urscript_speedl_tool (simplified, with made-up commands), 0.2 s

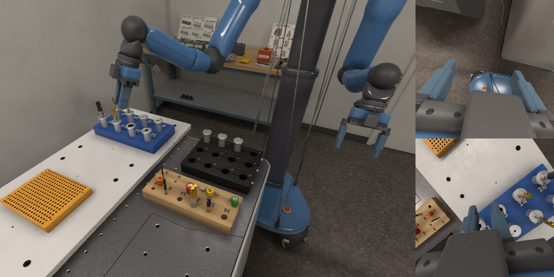R -276 339 646, -31 92 -23, -60 0 80, 24. L 474 436 541, -16 93 -34, -91 0 42, 94. Base. Camera 1449, 1 60 80, 100 -1 0

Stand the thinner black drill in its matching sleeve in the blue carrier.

right: speedl(in_tool([-0.026, -0.242, -0.012, 0.13, 0.01, -0.35]), a=5)
right: rq_move(190)
left: speedl(in_tool([0.000, 0.000, 0.000, 0.00, 0.00, 0.00]), a=5)
left: rq_move(0)
set_base([0.000, 0.000, 0.00])
